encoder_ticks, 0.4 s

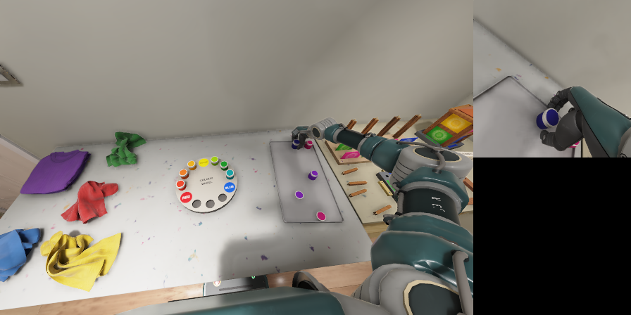R joints 70 54 -96 64 75 -29 21, 660 -389 36, 1 0 -100, 100 -1 1, 44, tips 15 17 124, 24 76 125, 6 76 125, -10 40 65, -22 39 59. Torso joints 740. Base. Camera 128 -13 654, 61 -6 -79, -11 -99 0
2847,2666,961,2772,2901,1714,2282,44,15,17,124,24,76,125,6,76,125,-10,40,65,-22,39,59,740,0,0,2048

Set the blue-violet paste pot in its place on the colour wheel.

2847,2665,961,2771,2900,1714,2283,38,15,22,124,24,71,125,6,71,125,-10,40,66,-21,39,60,740,0,0,2048
